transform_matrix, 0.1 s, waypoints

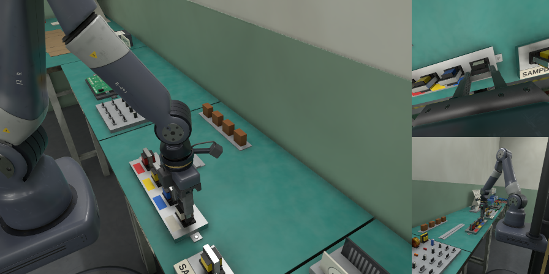R 354 -145 72, 0 0 -100, 0 -100 0, 44. Base. Camera 170 -627 618, 38 72 -58, 87 -49 -5
matrix: 1.000 0.004 -0.002 0.354 0.004 -1.000 -0.001 -0.145 -0.002 0.001 -1.000 0.072; gripper: 0.044
base: 0.000 0.000 0.000

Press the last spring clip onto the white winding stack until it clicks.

matrix: 1.000 0.004 -0.001 0.353 0.004 -1.000 -0.002 -0.145 -0.001 0.002 -1.000 0.048; gripper: 0.035
